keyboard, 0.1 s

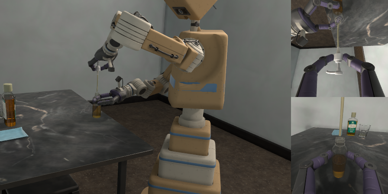R -190 388 1264, -76 18 -63, -64 0 77, 29, tips 0 -23 145, 0 23 146. L -192 235 1258, -40 64 65, -85 0 -53, 17, tips 0 15 146, 0 -19 146. Camera 460, 2 27 96, 100 -6 0

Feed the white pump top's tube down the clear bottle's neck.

R> x15 L> a1 f14 x15
